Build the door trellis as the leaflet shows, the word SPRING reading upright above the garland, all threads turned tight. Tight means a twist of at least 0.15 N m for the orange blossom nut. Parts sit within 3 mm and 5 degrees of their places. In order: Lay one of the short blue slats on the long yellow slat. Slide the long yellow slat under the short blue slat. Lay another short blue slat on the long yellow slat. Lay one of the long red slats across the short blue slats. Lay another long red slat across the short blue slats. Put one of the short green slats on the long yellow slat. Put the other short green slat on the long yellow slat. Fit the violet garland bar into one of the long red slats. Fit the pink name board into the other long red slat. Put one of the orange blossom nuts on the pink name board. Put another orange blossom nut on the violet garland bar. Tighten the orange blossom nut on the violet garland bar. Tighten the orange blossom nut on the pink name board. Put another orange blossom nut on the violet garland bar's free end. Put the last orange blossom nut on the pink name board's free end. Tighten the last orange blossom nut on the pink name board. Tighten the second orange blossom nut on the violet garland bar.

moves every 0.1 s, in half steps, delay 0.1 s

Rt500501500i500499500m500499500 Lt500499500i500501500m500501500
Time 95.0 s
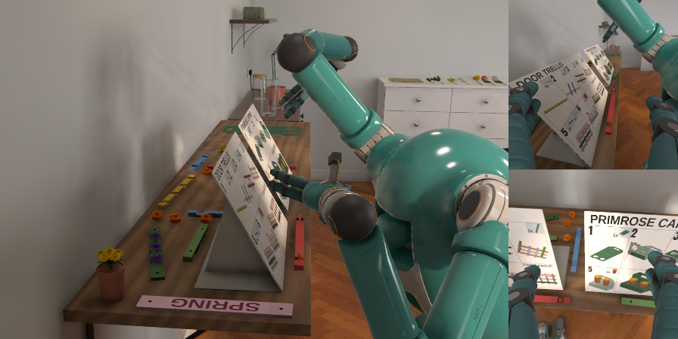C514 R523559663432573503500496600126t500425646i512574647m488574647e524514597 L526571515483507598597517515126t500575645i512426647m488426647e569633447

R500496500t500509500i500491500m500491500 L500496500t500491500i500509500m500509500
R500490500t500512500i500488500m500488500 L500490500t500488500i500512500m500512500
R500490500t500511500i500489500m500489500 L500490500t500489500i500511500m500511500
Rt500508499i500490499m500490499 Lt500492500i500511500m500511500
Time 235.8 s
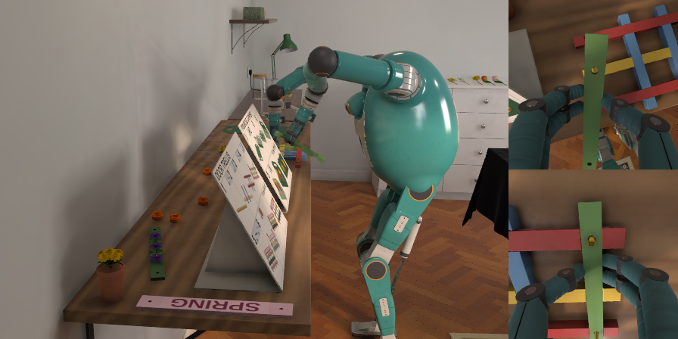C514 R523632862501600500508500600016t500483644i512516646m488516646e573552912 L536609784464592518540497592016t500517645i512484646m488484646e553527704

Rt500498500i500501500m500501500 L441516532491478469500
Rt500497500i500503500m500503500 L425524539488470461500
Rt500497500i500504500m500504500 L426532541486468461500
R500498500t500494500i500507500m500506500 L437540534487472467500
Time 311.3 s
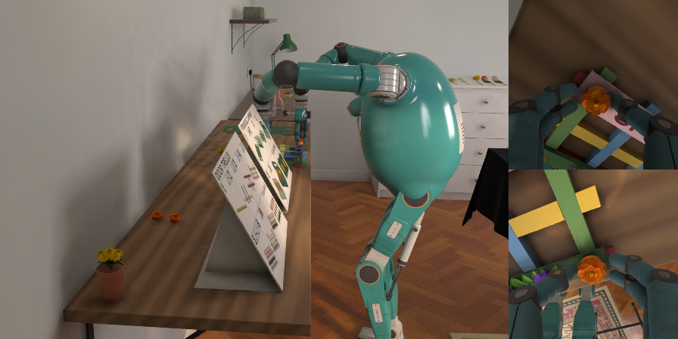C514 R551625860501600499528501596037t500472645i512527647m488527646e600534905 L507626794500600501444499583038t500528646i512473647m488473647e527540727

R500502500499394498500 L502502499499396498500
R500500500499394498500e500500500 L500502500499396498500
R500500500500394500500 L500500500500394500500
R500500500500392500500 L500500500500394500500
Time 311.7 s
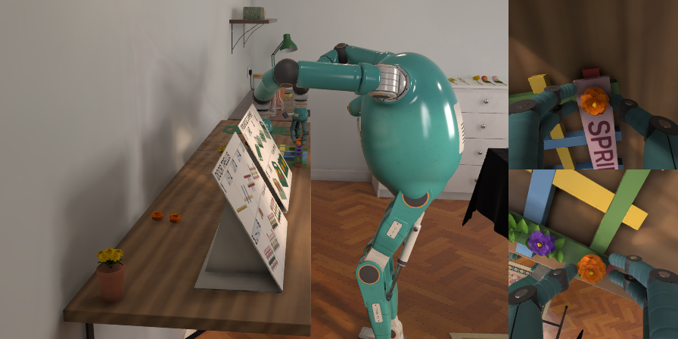C514 R551625860501600499451501587037t500472645i512527647m488527646e600535905 L507626794500600501402500519038t500528646i512473647m488473647e527539728

R502500499500394500500 L500500500500396500500e500488506
R500500500498394501500 L500500500500396500500
R500500500499394498500e500498500 L500500500500396500500
R500500500500394500500 L500500500502394499500
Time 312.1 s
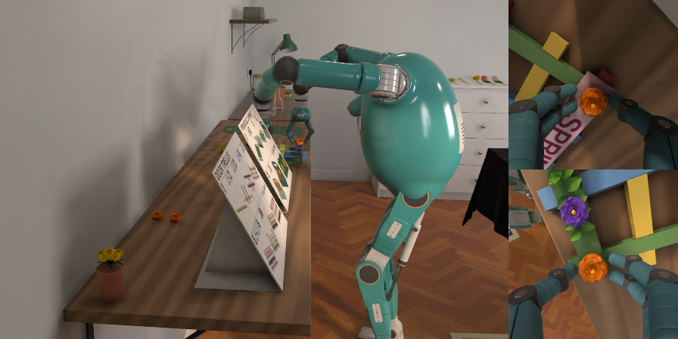C514 R551625860501600499403501525037t500472645i512527647m488527646e601536906 L507626794499600500417499444038t500528646i512473647m488473647e527537729

R499500498500394500500 L500498500502394499500
R500502500500402500500 L502502499499402498500
R498500501500438500500 L500500500500438500500
R500500500500478500500 L500500500500480500500
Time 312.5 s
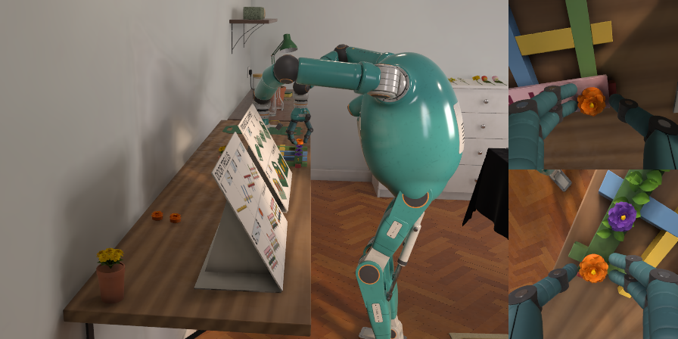C514 R551625860500600500411500454037t500472645i512527647m488527646e601536906 L507626794500600499477499403038t500528646i512473647m488473647e527536730

hold
hold
R500500500500502500500t500504500i500496500m500496500 Lt500495500i500505500m500505500
R502500499500504500500i500495500m500495500 L499502503500502500500i500506500m500506500
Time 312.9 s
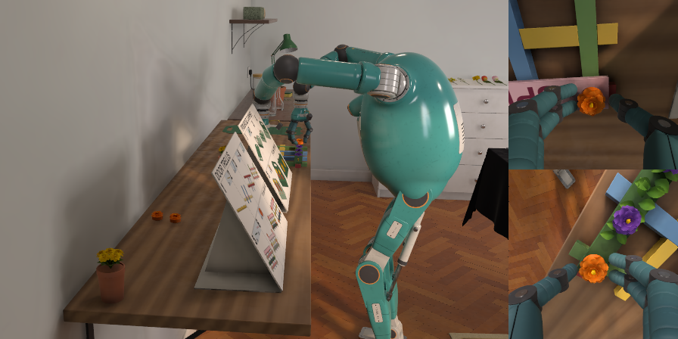C514 R551625860500600500413500450037t500472645i512527647m488527646e601536906 L507626794500600499480499402038t500528646i512473647m488473647e527536730

R501502497t500504500i500495500 Lt500495500i500506500m500506500
R499502498500502500500t500504500i500495500m500495500 L498500501500502500500t500495500i500506500m500506500
R500500500500504500500t500504500i500495500m500495500 L498500501500504500500t500497499i500503499m500503499
R500500500500510500500t500502499i500498499m500498499e499492496 L500500500500510500500t500489496i500508497m500508497
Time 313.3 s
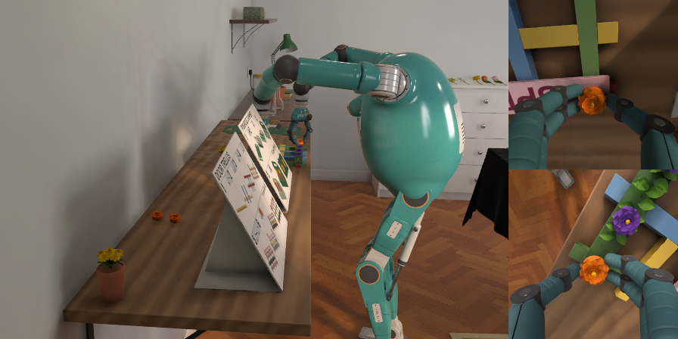C514 R551625859500600500412500452027t500477645i512521647m488521647e601536906 L507626795500600499479499402026t500523646i512480647m488479647e527536730

R500500500500542500500t500512496i500492497m500491497 L501500502500542500500t500485494i500510496m500511496
R501500497500578500500t500521491i500485494m500484494 L499500503500578500500t500486495
R501502497498598501500t500523490i500483494m500483494 L500502500500598500500t500486495i500509497m500511496e499502498
R499500498499606503500t500522490i500482493m500481493 L498498501500604500500m500512496
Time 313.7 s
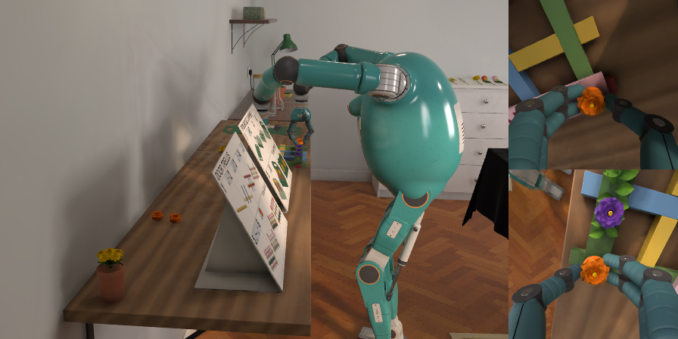C514 R552625859501600500400501490022t500480644i512519646m488519646e601536905 L507626795500600500442500419022t500520645i512482646m488481646e527537730

R499498498500608500500t500520492i500483494e499494498 L498498501499606503500
R499498498500606500500m500483494 L500500500499606503500i500510497
R499500498501606502500t500519492i500484494 L500500500500604500500t500485495m500513496
R502502499500608500500m500484494e498496501 L500502500500606500500
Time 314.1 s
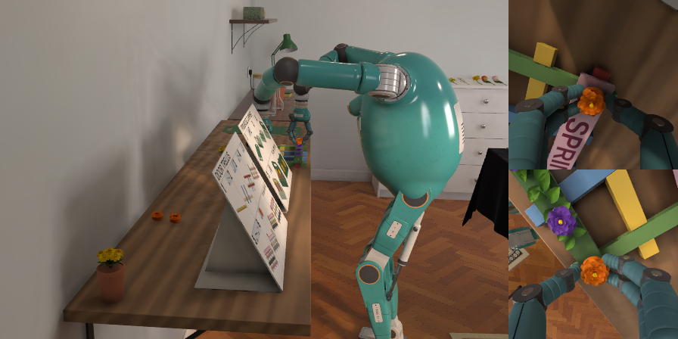C514 R551625859500600500424500565021t500481644i512518646m488519646e600535905 L506626795499600500401499484021t500520645i512482646m488481646e527538729

R500498500498608501500t500518493i500485495 L499500503500606500500i500510497
R497498499499606503500i500486495m500485495 L501498502498606501500t500485494
R497498499501606502500 L501498502499606503500t500486495
R500500500500606500500e499496496 L503500501500606500500e502500499
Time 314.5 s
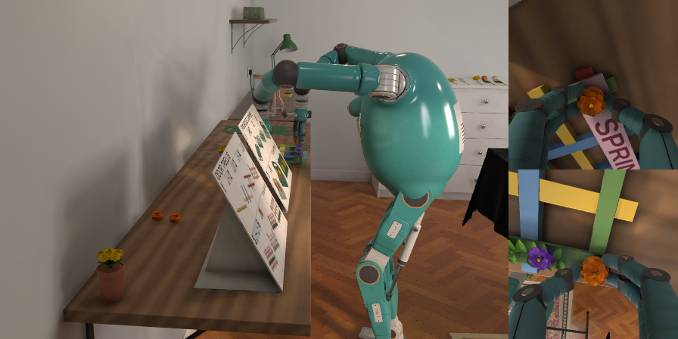C514 R551625859499600500495500600021t500480645i512518646m488518646e600535905 L506626795500600500420499560021t500519645i512482646m488481646e527540729

R500500500498606501500t500518493i500487496m500487496 L503500501500604500500
R498498501499606503500t500517493i500488496 L501498502500604500500t500487495i500509497m500512496
R498502501498608501500e497498497 L502502499500606500500m500511496
R498500501500606500500t500516494 L500500500500606500500t500488495
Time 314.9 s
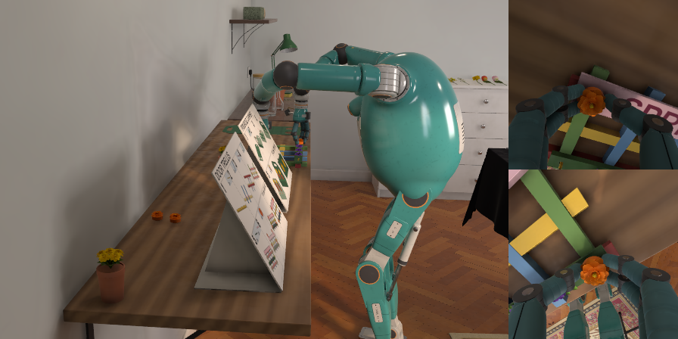C514 R551625859499600500568500573021t500480644i512518646m488519646e600535905 L507626796500600500487500599021t500520645i512482646m488481646e527541729

R498498501501608502500 L502500499500606500500
R500500500501608502500 L503500501500606500500
R501500502498606501500t500515494i500488496m500487496e499496498 L503500501501606502500t500486494m500511496e499500498
R501500502498606501500 L502498499501606502500
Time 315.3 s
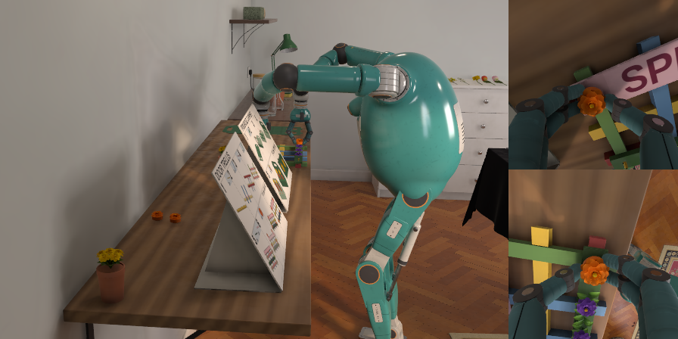C514 R551625859500600501600500501021t500480645i512518646m488519646e599535904 L507626796501600500562500579021t500520645i512482646m488481646e527543728

R501498502501606502500m500488496 L501498497500604500500
R500498500501608502500i500489496 L499500498500606500500t500485494i500510497m500513496
R500500500500606500500e499494496 L500500500500606500500i500511496
R501500502500606500500 L502500499500604500500t500485494
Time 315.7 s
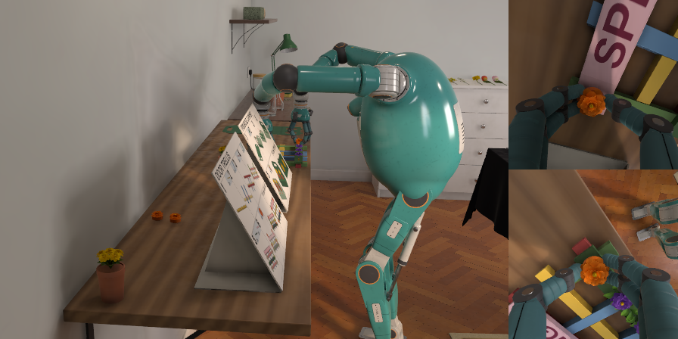C514 R551625859500600501570500429021t500480645i512518646m488519646e600534904 L507626795500600500599500511021t500519645i512482646m488481646e527543728

R501498502501608502500 L501500497500606500500
R503502501500606500500 L501502497500606500500
R501500502500606500500e497494499 L500498500500606500500e498496501
R500500500501600502500 L498498501498598501500
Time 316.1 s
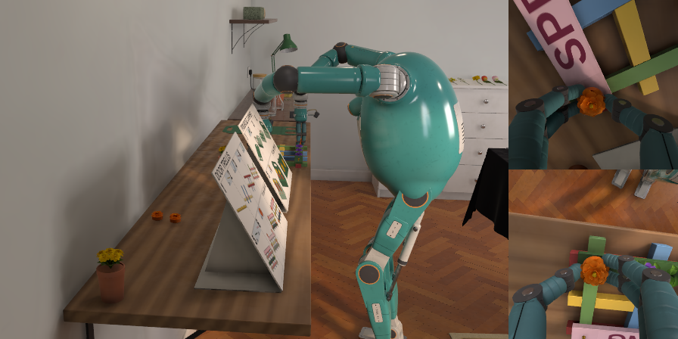C514 R551625859501600500498500400021t500480645i512518646m488519646e600534904 L507626795500600500577500437021t500519645i512482646m488481646e527544727

R502500499501562502500 L498498501500562500500
R502498499500522500500 L500498500500522500500
hold
R500500500 Lt500490497i500506498m500509497
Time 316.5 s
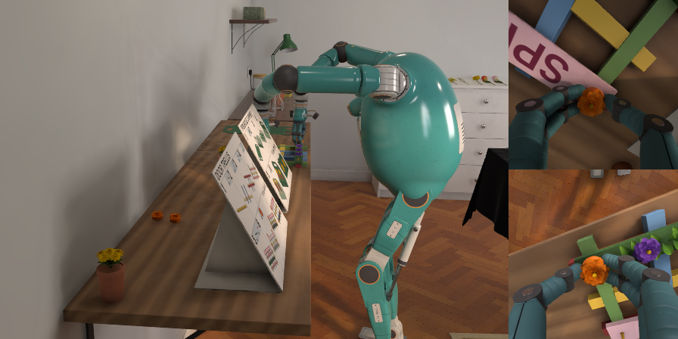C514 R551625859500600500460500408021t500480645i512518646m488519646e600533904 L507626795500600499548499412021t500519645i512482646m488481646e527544727

Rt500512496i500492497m500491497 Lt500493498i500505499m500507498
Rt500504499i500497499m500497499 L500498500500498500500t500497499i500502499m500503499
R500498500500498500500t500499500i500501500m500501500 L500496500t500500499i500499500m500499500
R500498500500496500500t500498500i500502500m500502500 L500496500500498500500t500501500i500498500m500498500
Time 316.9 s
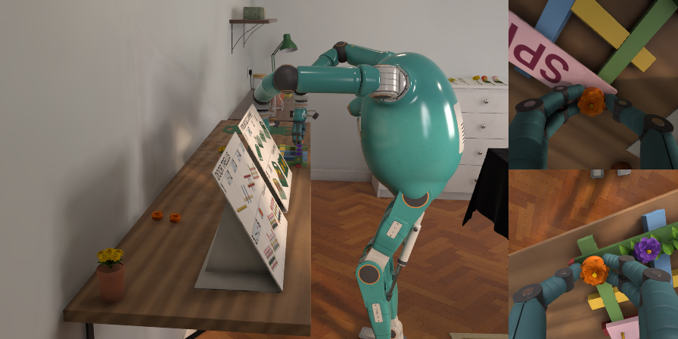C514 R551625859501600500461500408023t500479645i512518646m488519646e599533904 L507626795500600499549499413023t500521645i512481646m488480646e527544727

Rt500497500i500503500m500503500 L500498500500496500500t500503500i500497500m500497500
R500498500500498500500t500497500i500504500m500504500 Lt500504500i500496500m500496500
R500498500500490500500t500495500i500506500m500506500 L500498500500492500500t500506500i500494500m500495500
R500500500500456500500 L500500500500458500500t500504500
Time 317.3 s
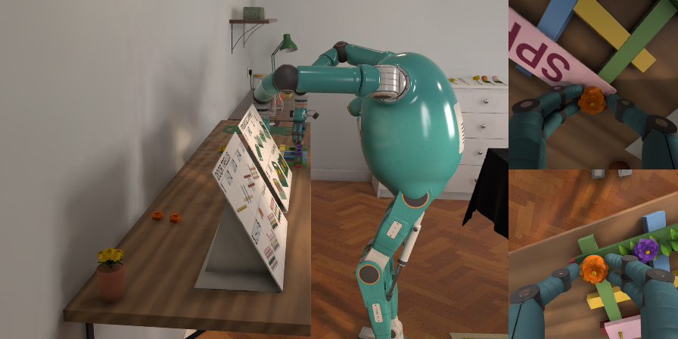C514 R551625859500600500463500407030t500476645i512522646m488523646e600533904 L507626795500600499551499414030t500524645i512478646m488477646e527543727

R500502500500420500500 L500500500500420500500
R500500500500402500500 L500500500500400500500
R500500500500396500500e499498498 L500500500500396500500
R500500500500394500500 L500500500500394500500
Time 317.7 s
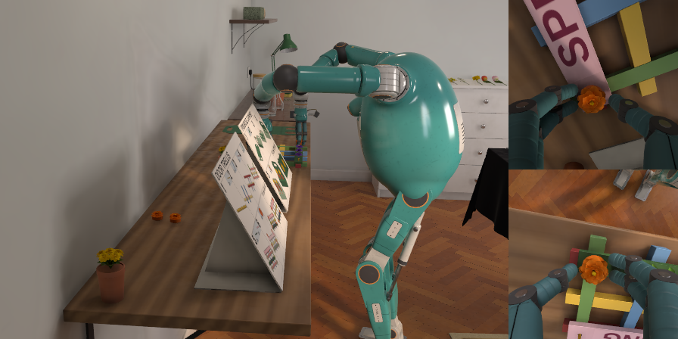C514 R551625860500600500522500402038t500472645i512526646m488527646e600534905 L507626795500600499591499458037t500528645i512474646m488473646e527543728

R500500500500392500500 L500500500500392500500e500492500
R500502500502394499500 L500502500500394500500
R500500500500392500500 L500500500501394502500
R500498500500392500500e502498499 L500498500501392502500
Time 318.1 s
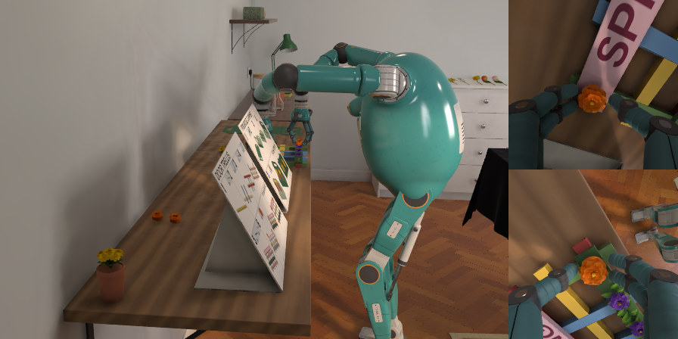C514 R551625859500600500586500449038t500472645i512526646m488527646e600534905 L507626795500600499593500536037t500528645i512474646m488473646e527543728

R500500500500394500500 L499500498500394500500
R500498500500394500500 L500500500500394500500
R502502499499392498500 L500502500500394500500e499492503
R500500500500394500500 L500498500501394502500
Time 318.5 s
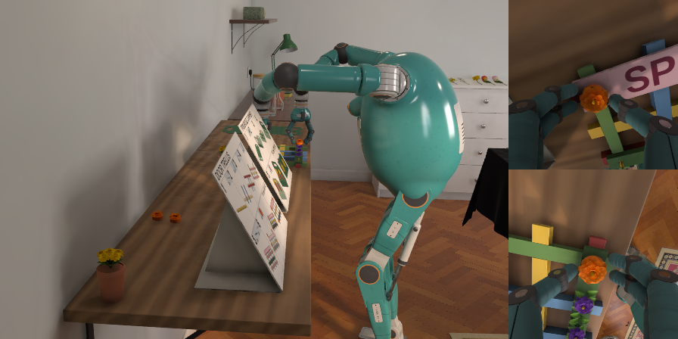C514 R551625860500600500596500527038t500472645i512526646m488527646e600534905 L507626795500600499538501592037t500528645i512474646m488473646e527542728

R500500500500394500500e500498500 L500500500501394502500
R500498500500394500500 L500498500502394499500
R498500501500394500500 L500500500502394499500
R500502500500392500500 L500502500500392500500
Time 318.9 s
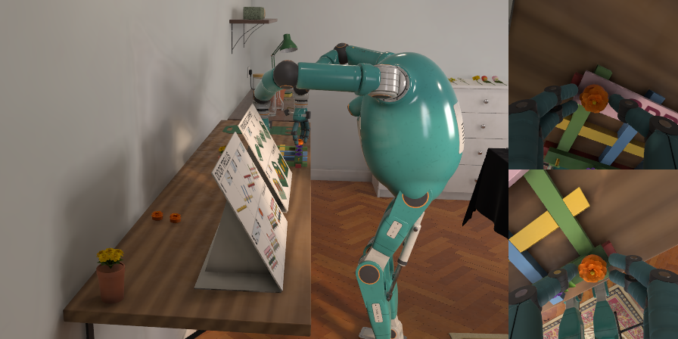C514 R551625859500600499548501588038t500472645i512526646m488527646e601535905 L507625795500600500461500592037t500528645i512474646m488473646e527540728

R500500500500392500500 L500500500500392500500
R500498500500392500500e499496498 L500498500500392500500e500488506
R500500500500394500500 L500500500500394500500
R500500500500394500500 L500500500500394500500
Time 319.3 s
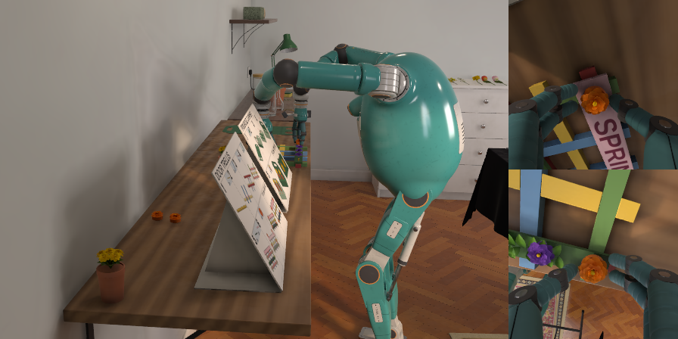C514 R551625859500600499469501595038t500472645i512526646m488527646e601535906 L507625795500600499406500535037t500528645i512474646m488473646e527539729

R500502500501394497500 L500502500500394500500
R500498500502394499500 L500498500500394500500
R500500500500392500500e499498498 L500498500500394500500
R500500500499392498500 L500500500500394500500
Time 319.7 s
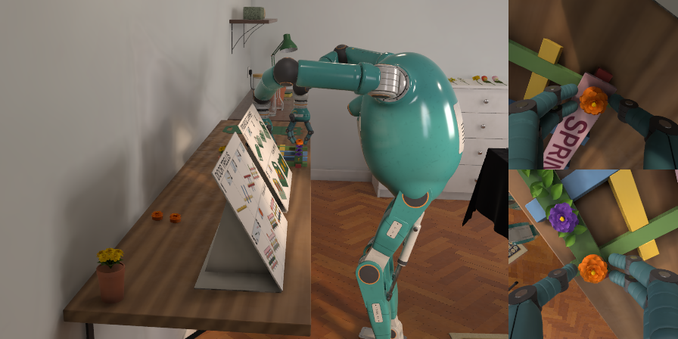C514 R551625859501600500410501544038t500472645i512526646m488527646e600536906 L507626795500600499410500457037t500528645i512474646m488473646e527538729

R500500500499394498500 L500502500500394500500e500488506
R500502500500394500500 L500502500500394500500
R500500500500400500500 L501498502500400500500
R500498500500438500500 L500498500500438500500
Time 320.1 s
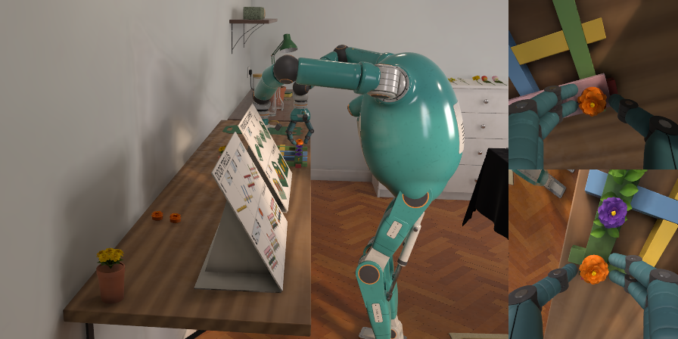C514 R551625860501600500406501466038t500472645i512526646m488527646e600537906 L507626795500600499468499405037t500528645i512474646m488473646e527536731

R500500500500480500500 L500500500500480500500
R500500500500496500500 L500500500500496500500
L500500500
hold
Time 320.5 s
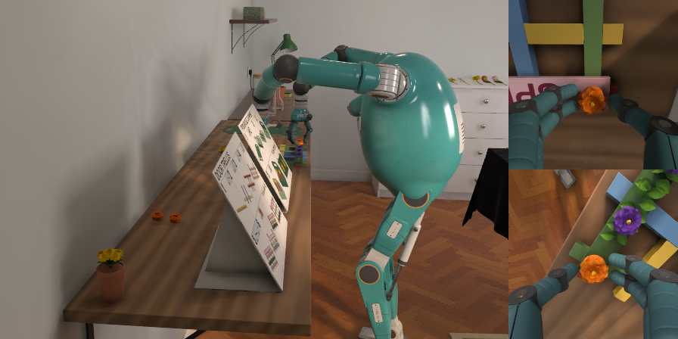C514 R551625860501600500414501449038t500472645i512526646m488527646e601537906 L507626795500600499486499401037t500528645i512474646m488473646e527536731

Rt500504500i500497500m500497500 Lt500497500i500503500m500504500
R500500500500502500500i500496500m500490500 L499502498500502500500t500496500i500504500m500505500
R500502500t500504500 Lt500496500
R500502500500502500500t500504500i500496500m500496500 L499502498500502500500t500496500i500504500m500505500
R500502500500504500500t500504500i500496500 L500502500500504500500t500496500i500504500m500505500
Rt500499500m500501500e499494498 L500502500t500496500m500501500
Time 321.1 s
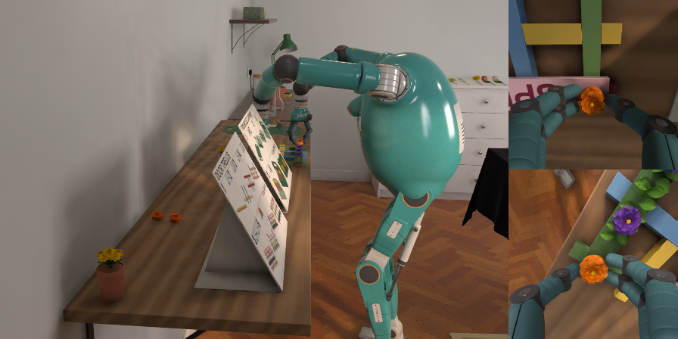C514 R551625860501600500413500450028t500476645i512523646m488519646e601537906 L507626795500600499485499401028t500523645i512478646m488478647e527536731

R500500500500510500500t500500501i500499500 L500500500500510500500t500501501i500501501
R500500500500542500500t500510497i500494498m500492498 L499500498500542500500t500491497i500506498m500508497
R502502499500578500500t500521492i500486495m500484495 L498502501500578500500t500482492i500513495m500516494
R502500499498600501500t500522491i500485495m500483494e500496500 L498500501500600500500t500478490i500517494m500518494
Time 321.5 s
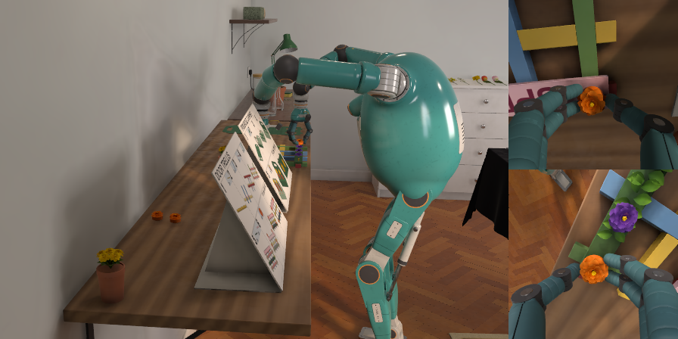C514 R551625860501600500407501464025t500478646i512520646m488520646e600537906 L507626795500600499470499405025t500521645i512480647m488479646e527536731

R499498498498606501500i500485495 L498498501501604502500t500480492i500514495m500516495
R499498498501606502500t500517493i500486496m500485495 L500498500501606502500i500514495m500516495
R499498498501606502500t500516494i500487496 L499500503500606500500
R499500498500606500500t500515494m500486495e499496498 L499500503498606501500t500482493m500515495e501502502
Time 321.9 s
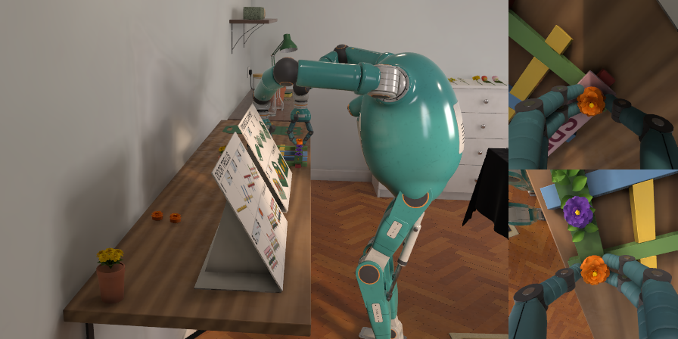C514 R551625859500600499408501539021t500481645i512519646m488518646e601536906 L507626795499600500412499453021t500519644i512481645m488481646e527538729

R499500498498608501500i500488496m500487496 L501500502498608501500t500483493i500513496m500514495
R499498498501606502500t500514494i500489496m500488496 L501498502500606500500i500512496
R500500500500606500500t500514495 L501502502500606500500t500484493
R498500501498608501500e499496498 L500500500501606502500t500484494m500513496
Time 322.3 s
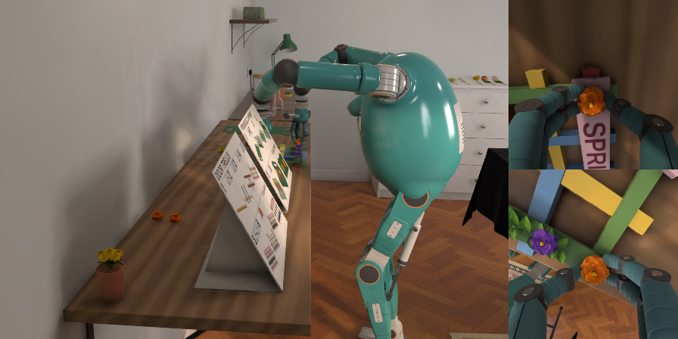C514 R551625859500600499464500593021t500480645i512519646m488518646e600536905 L507626795500600500405500530021t500519645i512481646m488481646e527540729

R498500501499608503500t500514495 L500500500501608502500
R497498499501608502500i500490497m500489497 L501498502500608500500
R499500498500606500500 L503500501498606501500e501500502
R498500501500606500500 L503500501500606500500t500490496i500507498m500509497
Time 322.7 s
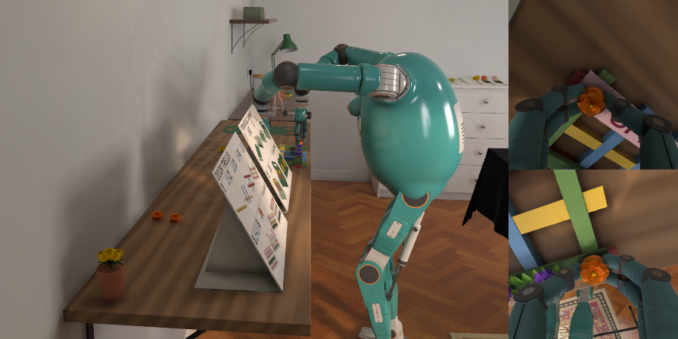C514 R551625859499600500543500590021t500480645i512518646m488518646e600536905 L507626795500600501455499590021t500519645i512482646m488481646e527541728

R499500503498608501500t500513495e497494497 L502500499500608500500i500506498
R500500500498606501500i500491497 L502500499500606500500m500508498
R500498500501606502500m500490496 L502498499500606500500t500489496
R501498502501606502500t500512495 L500498500501606502500
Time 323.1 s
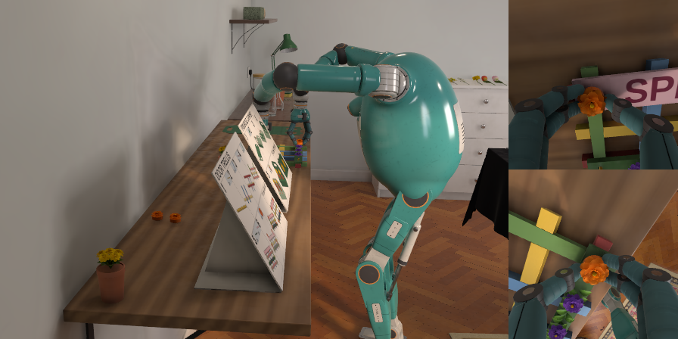C514 R551626859500600500595500532021t500480645i512518646m488518646e600535905 L507626795500600500534500594022t500520645i512482646m488481646e527542728

R501500502500608500500 L502500499501606502500e502500499
R499500503500608500500 L502500499500606500500
R501500502501608502500e497494497 L500498500500608500500
R503502501501606502500t500514495i500490497m500489497 L501502497500608500500
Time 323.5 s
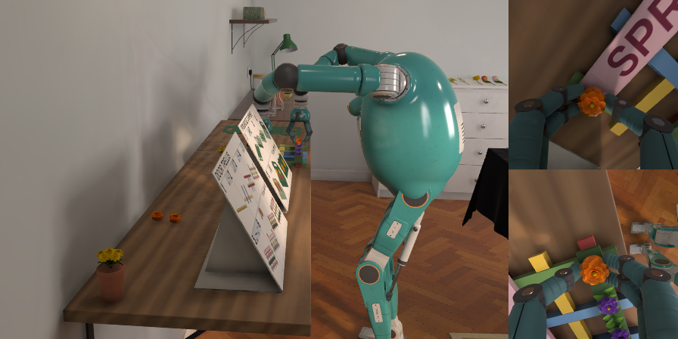C514 R551625859500600501589500454021t500480645i512518646m488518646e600535905 L507626795500600500591500542022t500520645i512481646m488481646e527542728

R500498500498608501500 L501500497500608500500
R501498502498608501500i500489496m500489496 L499498498500606500500
R503500501500606500500e499494498 L499500498500606500500t500488496i500508498m500509497e501498502
R502500499500608500500i500490497 L500500500500608500500
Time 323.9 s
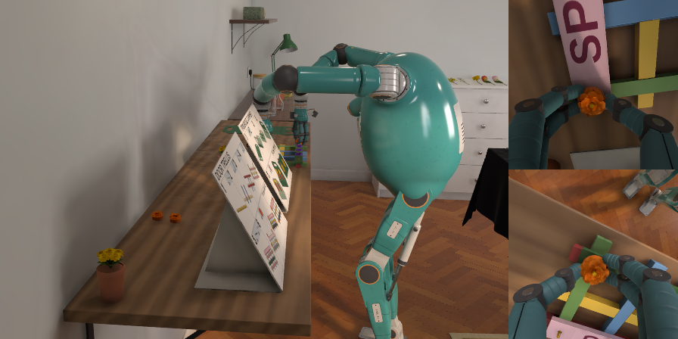C514 R551625860500600500528500404021t500480645i512518646m488518646e600535905 L507626795501600500593499463022t500520645i512481646m488481646e527544727

R500500500501600502500 L500498500500598500500t500487495i500509497m500510497
R500502500500562500500 L500500500500562500500t500488495
R500500500500522500500 L500498500
L500498500500504500500
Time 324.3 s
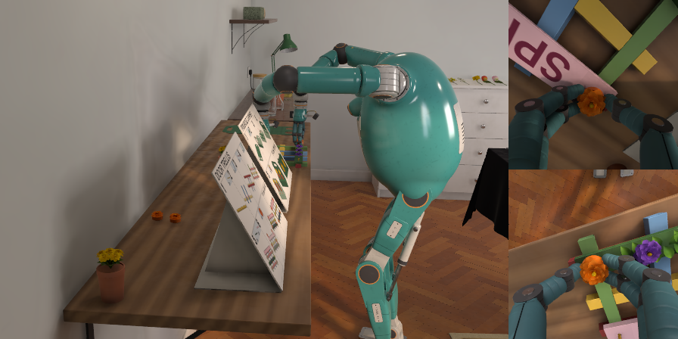C514 R551626860501600500463500407021t500480645i512518646m488517646e600535905 L507626795501600500550499414021t500520645i512481646m488481646e527544727

hold
L500500500
R500498500t500511497i500493498m500492498 Lt500491497i500506498m500507498
R500496500t500504499i500498499m500497499 L500498500t500497499i500502499m500502499
R500494500500498500500t500499500i500501500m500501500 L500496500500498500500t500501500i500499500m500499500
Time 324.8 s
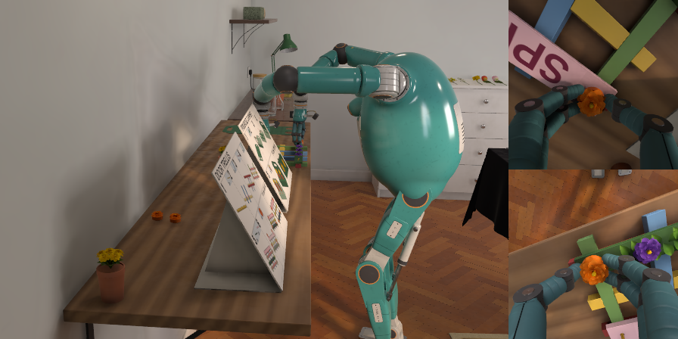C514 R551626860501600500461500408021t500480645i512518646m488517646e600535905 L507626795501600500549499413021t500520645i512481646m488481646e527544727

Rt500498500i500502500m500502500 L500496500500496500500t500502500i500498500m500498500
R500498500502496499500t500497500i500503500m500503500 Lt500503500i500497500m500497500
Rt500496500i500504500m500504500 L500500500500498500500t500504500i500496500m500496500
R500500500500490500500t500494500i500506500m500507500 L500500500500490500500t500506500i500494500m500494500
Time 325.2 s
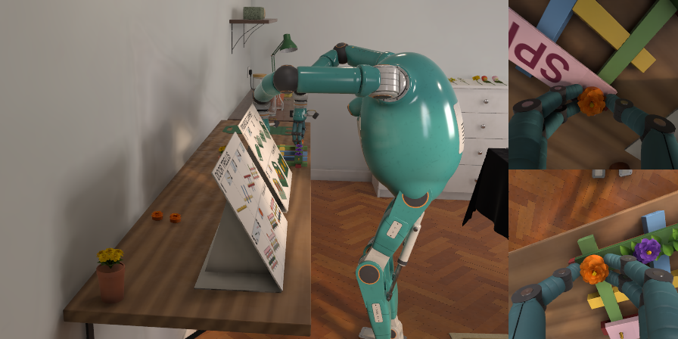C514 R551625860501600500463501407027t500477646i512521646m488520646e600534905 L507626795501600500550499414027t500523645i512479646m488478646e527544727

R500500500500458500500t500496500 L500500500500456500500t500504500
R500500500500422500500e500498500 L500500500500422500500m500497500
R502500499499402498500 L499500498500402500500
R502500499499396498500 L499500498499396498500e501492502
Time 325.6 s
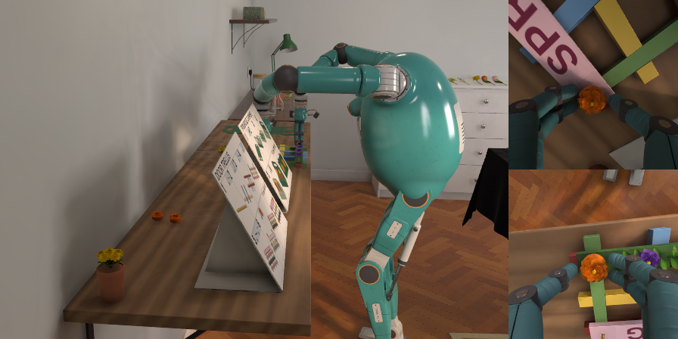C514 R551625860500600501494501400038t500472646i512526646m488526646e600534905 L507626795500600500575500434037t500528645i512473646m488473647e527544727

R500500500500396500500 L500500500499394498500
R500500500498394501500 L501498502500394500500
R500502500499394498500e501500502 L502500499500394500500
R500500500499394498500 L500500500500394500500
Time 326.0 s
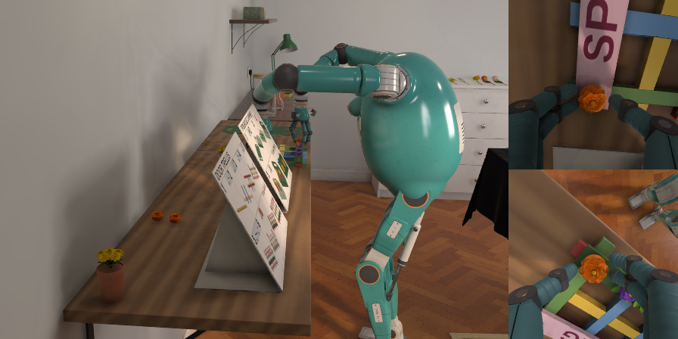C514 R551625860500600500566500425038t500472646i512527646m488527646e600535905 L507626795501600500600499507038t500528645i512473646m488473647e527543727

R500498500500394500500 L500500500500394500500
R500500500500394500500 L500500500500392500500e501490504
R500500500499394498500 L500500500500394500500
R500500500499394498500 L498498501500394500500
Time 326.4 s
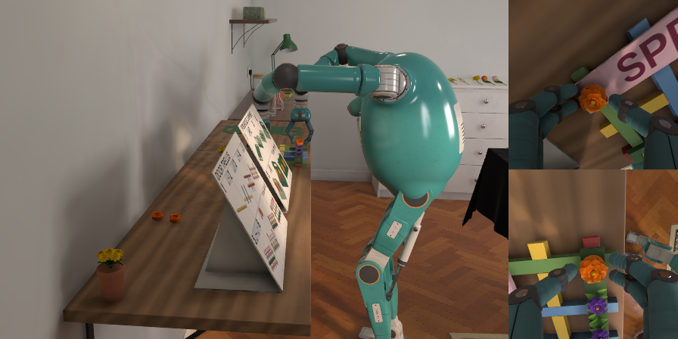C514 R551625860500600500600500496038t500472646i512527646m488527646e600535905 L507626795501600500564499577038t500528645i512473646m488473647e527542727

R500502500500394500500e500500500 L499502498499394498500
R500500500500394500500 L500500500500394500500
R500498500500394500500 L500500500500394500500
R500500500499394498500 L500500500500394500500
